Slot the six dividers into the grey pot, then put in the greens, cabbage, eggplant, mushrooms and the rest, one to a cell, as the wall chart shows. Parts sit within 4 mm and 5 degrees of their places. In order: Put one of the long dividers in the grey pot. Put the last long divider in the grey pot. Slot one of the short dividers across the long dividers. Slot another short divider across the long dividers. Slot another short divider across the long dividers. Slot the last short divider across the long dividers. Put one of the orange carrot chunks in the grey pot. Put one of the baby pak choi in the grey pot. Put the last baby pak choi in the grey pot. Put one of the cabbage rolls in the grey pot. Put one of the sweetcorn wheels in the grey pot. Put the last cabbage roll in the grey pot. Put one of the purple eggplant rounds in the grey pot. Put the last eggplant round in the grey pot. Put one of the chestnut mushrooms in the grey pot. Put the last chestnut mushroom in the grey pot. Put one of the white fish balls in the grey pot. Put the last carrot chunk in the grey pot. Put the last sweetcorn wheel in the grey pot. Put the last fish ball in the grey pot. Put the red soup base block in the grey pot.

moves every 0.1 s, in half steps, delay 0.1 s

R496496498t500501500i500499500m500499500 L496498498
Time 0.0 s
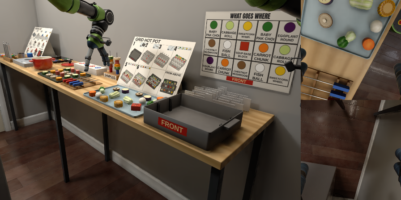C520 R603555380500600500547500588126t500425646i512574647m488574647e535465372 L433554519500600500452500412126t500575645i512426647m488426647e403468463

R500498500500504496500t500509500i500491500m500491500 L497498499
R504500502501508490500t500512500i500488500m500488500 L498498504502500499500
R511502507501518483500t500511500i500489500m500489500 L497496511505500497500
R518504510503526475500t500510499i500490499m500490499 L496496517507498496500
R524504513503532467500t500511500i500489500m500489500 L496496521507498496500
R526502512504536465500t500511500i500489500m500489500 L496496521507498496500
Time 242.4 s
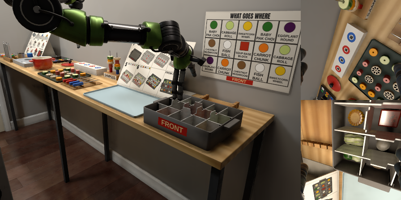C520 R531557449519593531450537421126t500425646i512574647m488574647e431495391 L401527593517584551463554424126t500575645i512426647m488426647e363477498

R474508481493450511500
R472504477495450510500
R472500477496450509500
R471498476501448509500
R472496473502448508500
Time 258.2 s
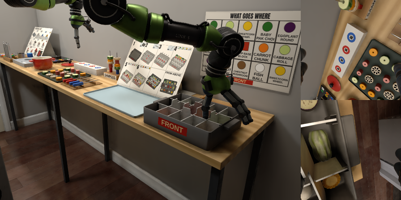C520 R556572403526591469560459431126t500425645i512574647m488574647e469490398 L401527592517584551463554424126t500575645i512426647m488426647e363477498

R498504501
R498502504
R498498508
R496498509
R497498507
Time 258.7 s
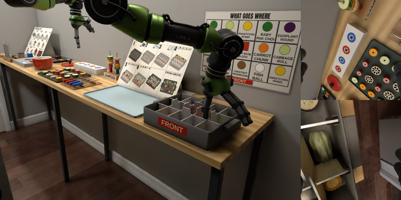C520 R556573404526591469560459431126t500425645i512574647m488574647e469489398 L401527593517584551463554424126t500575645i512426647m488426647e363477498

hold
R497494499
R499488498
R499470498
R498450501
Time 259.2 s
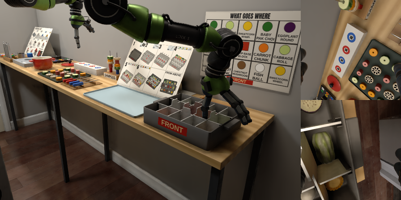C520 R556573405527591469560459431126t500425645i512574647m488574647e469489398 L401527593517584551463554424126t500575645i512426647m488426647e363477498

R495426503
R489412509
R471422529495496503500
R456442551491492505500
R451466561490490506500
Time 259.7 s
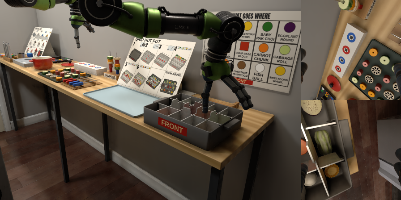C520 R554560406527591469560459431126t500425645i512574647m488574647e465491398 L401527593517584551463554424126t500575645i512426647m488426647e363477498

R455482556490492506500
R469492538
hold
hold
hold
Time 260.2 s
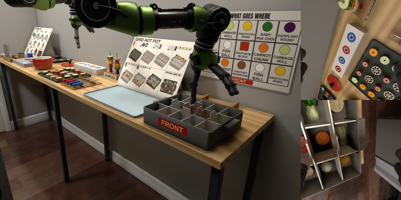C520 R547556416525590465565457437126t500425645i512574647m488574647e461492400 L401527593517584551463554424126t500575645i512426647m488426647e363477498

hold
hold
R528500492507498496500
R558502483514496492500
R584510476518494487500
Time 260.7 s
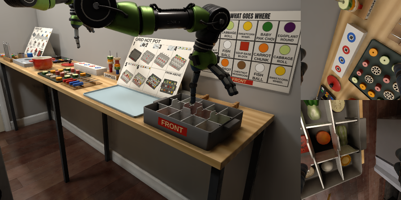C520 R547556416525590466565458437126t500425645i512574647m488574647e462492400 L401527593517584551463554424126t500575645i512426647m488426647e363477498

R588522474519494486500
R568542481514494489500
R541558491
R520566497
R507566500
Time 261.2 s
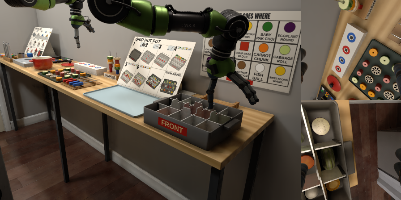C520 R562562413533591476564460435126t500425645i512574647m488574647e471489399 L401527592517584551463554424126t500575645i512426647m488426647e363477498

R506552501
R506536501
R506522501
R502516499
hold
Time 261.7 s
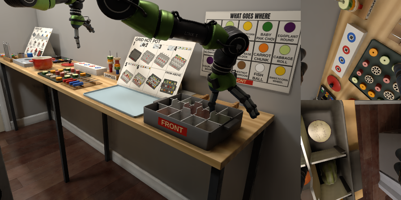C520 R564572413533591476564460435126t500425645i512574647m488574647e476487400 L401527593517584551463554424126t500575645i512426647m488426647e363477498

hold
R493504497t500501501
R491504496
R487504494
R484504493
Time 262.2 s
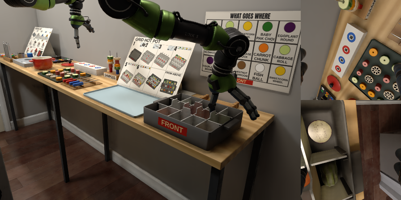C520 R564573413533592477564461434126t500425646i512574647m488574647e477486400 L401527593517584551463554424126t500575645i512426647m488426647e363477498

hold
hold
hold
Rt500499499
hold
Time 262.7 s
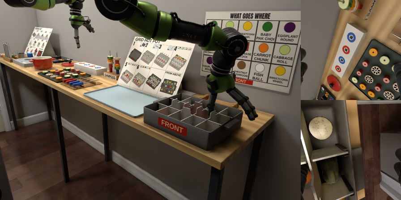C520 R563573412533592478564461434126t500426646i512574647m488574647e475487400 L401527593517584551463554424126t500575645i512426647m488426647e363477498

hold
R493478497
R491450496
R488414496
R485396495499504498500
R480416491503516501500
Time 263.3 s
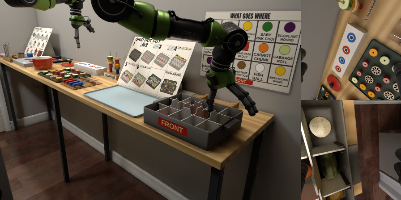C520 R562567412533591477564460434126t500425645i512574647m488574647e472488399 L401527593517584551463554424126t500575645i512426647m488426647e363477498

R477448489507530503500
R474480485509542506500
R474496485510546508500
R476502484512548509500
R476504484512548509500
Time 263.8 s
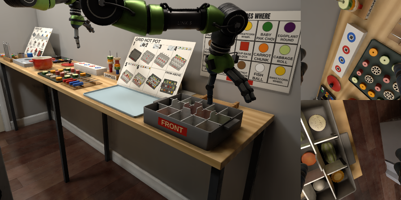C520 R558557410527593475551464422126t500425645i512574647m488574647e467490398 L401527593517584551463554424126t500575645i512426647m488426647e363477498

R473504483511550507500
R473504483511550507500
R473506483511550507500
R473506483511548507500
R473506486513548506500
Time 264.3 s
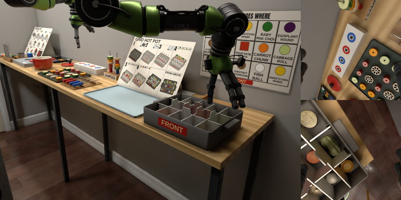C520 R553558407513596476524473407126t500425645i512574647m488574647e464491396 L401527593517584551463554424126t500575645i512426647m488426647e363477498

R472506489512548504500
R472506493512548500500
R469508500512548497500
R470508504513548494500
R469510507513548494500
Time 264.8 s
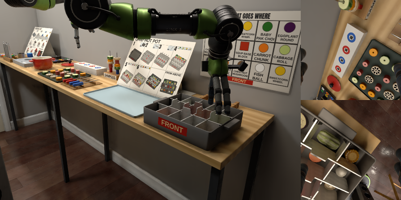C520 R548560406503598481492481402126t500425645i512574647m488574647e459493395 L401527593517584551463554424126t500575645i512426647m488426647e363477498

R469510507512550493500
R469510507512550493500
R467510508512548493500
R467508508512548493500
R467508508512548493500
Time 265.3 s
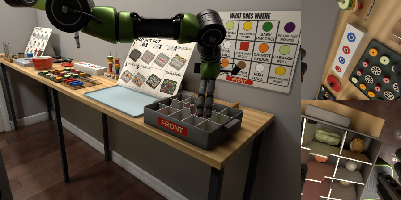C520 R542562407502599489459490409126t500425645i512574647m488574647e448494394 L401527593517584551463554424126t500575645i512426647m488426647e363477498

R471508506512546493500
R473508505511540495500
R479506504510532496500
R485504502505522497500
hold
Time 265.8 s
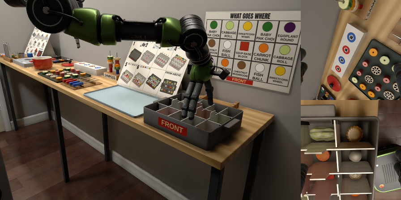C520 R537563409503600496434499425126t500425645i512574647m488574647e438495394 L401527593517584551463554424126t500575645i512426647m488426647e363477498

hold
hold
hold
R499518498
R499538498
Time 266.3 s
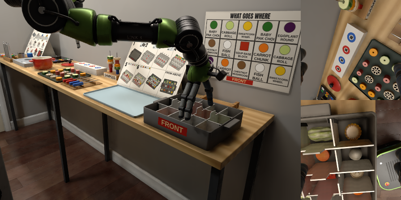C520 R536564409504600496430500428126t500425645i512574647m488574647e436495394 L401527593517584551463554424126t500575645i512426647m488426647e363477498

R498556497
R499562498
R499560498
R499554498
R499540498
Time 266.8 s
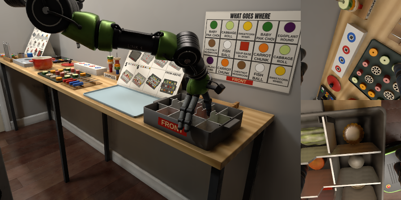C520 R536575409504600496430500428126t500425645i512574647m488574647e438495394 L401527593517584551463554424126t500575645i512426647m488426647e363477498

R496528498
R499518498
R499512498
hold
hold
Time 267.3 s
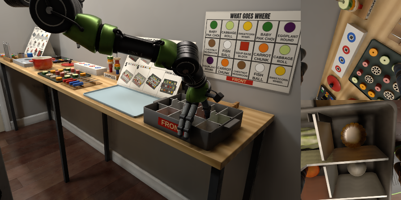C520 R536580409504600496430500428126t500425645i512574647m488574647e440495394 L401527593517584551463554424126t500575645i512426647m488426647e363477498

R494500499
R493500500
R491500501t500500501
R491500501
Rt500501501
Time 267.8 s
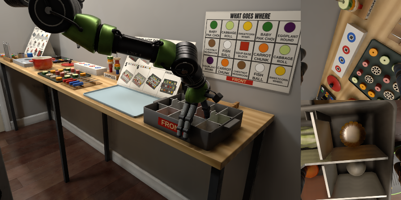C520 R535580409504600496430500428126t500424645i512574647m488574647e440495394 L401527593517584551463554424126t500575645i512426647m488426647e363477498

R494500499501500502500
Rt500502500
hold
hold
Rt500502501
R499498498
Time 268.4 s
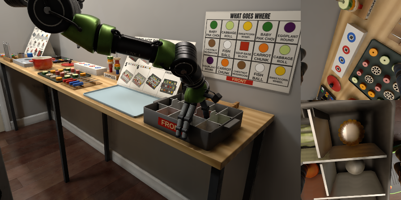C520 R535580409504600497430500428126t500425645i512574647m488574647e439495394 L401527593517584551463554424126t500575645i512426647m488426647e363477498

R499494498
R497488499
R496462500
R492434502t500500499
R480412513
R465408524t500499499
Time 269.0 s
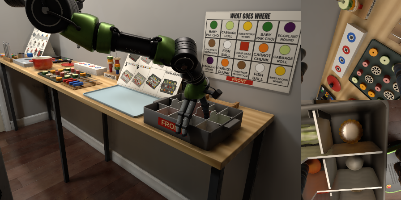C520 R534576410504600497430500428126t500426646i512574647m488574647e437495394 L401527593517584551463554424126t500575645i512426647m488426647e363477498

R449440539t500499500
R445484543
R455530534
R473558521
R490570506
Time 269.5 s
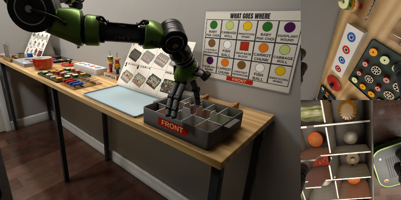C520 R526566416504600497430500428126t500425645i512574647m488574647e428494392 L401527593517584551463554424126t500575645i512426647m488426647e363477498

R496568500
R499552498
R499534498
R499520498
R499514498
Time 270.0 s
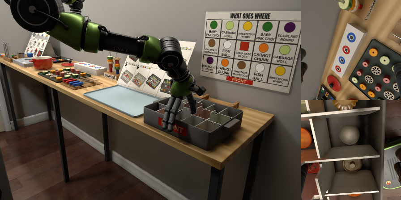C520 R525578417503600497430500428126t500425645i512574647m488574647e430494392 L401527593517584551463554424126t500575645i512426647m488426647e363477498

hold
R499504498
R496500500
R494500501
R491500505
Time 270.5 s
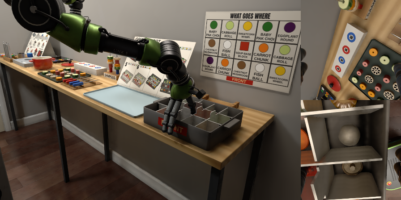C520 R525580417504600497430500428126t500425645i512574647m488574647e430495392 L401527593517584551463554424126t500575645i512426647m488426647e363477498

R491500505
R493500504
hold
hold
hold
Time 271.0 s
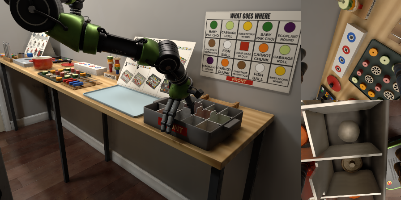C520 R524580418504600497430500428126t500425645i512574647m488574647e430494392 L401527593517584551463554424126t500575645i512426647m488426647e363477498

hold
R499496498
R499488498
R497466499
R497440499
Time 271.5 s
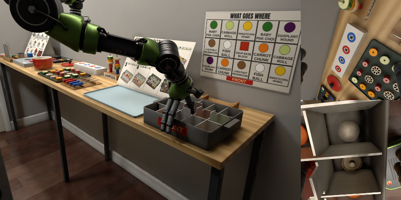C520 R524580418504600497430500428126t500425645i512574647m488574647e429494392 L401527593517584551463554424126t500575645i512426647m488426647e363477498

R498408501499500498500
R500388504496500498500
R508382514488500491500
R519384523478500483500
R528390530471500476500
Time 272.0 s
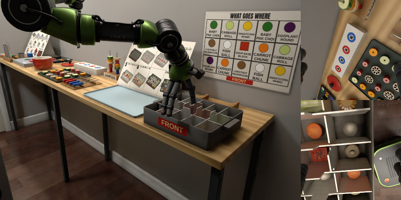C520 R524563419505600495430500428126t500425645i512574647m488574647e425494391 L401527593517584551463554424126t500575645i512426647m488426647e363477498

R533396534467500473500
R535398537466500472500
R535400537466500472500
R535400537466500472500
R534404536466502472500
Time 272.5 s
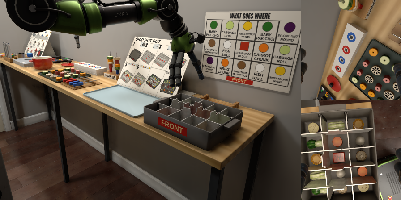C520 R530543425522594474430496428126t500425645i512574647m488574647e428494389 L401527593517584551463554424126t500575645i512426647m488426647e363477498

R531418531471502476500
R524434523477500481500
R513458513485500488500
R506478506
hold
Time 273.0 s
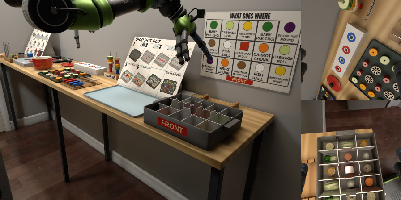C520 R536527431536583457429494430126t500425645i512574647m488574647e435495392 L401527593517584551463554424126t500575645i512426647m488426647e363477498

hold
hold
hold
hold
hold
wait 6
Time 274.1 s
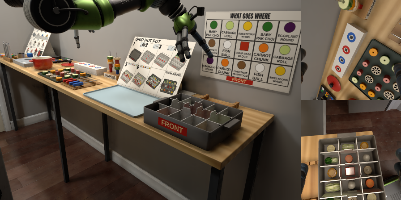C520 R537526431537582456429494430126t500425645i512574647m488574647e436495392 L401527593517584551463554424126t500575645i512426647m488426647e363477498

hold
hold
hold
hold
hold
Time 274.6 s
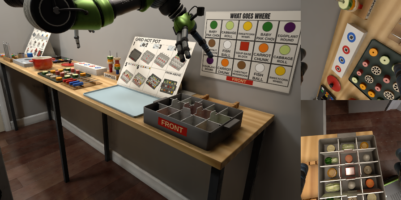C520 R537526431537582456429494430126t500425645i512574647m488574647e436495392 L401527593517584551463554424126t500575645i512426647m488426647e363477498

done
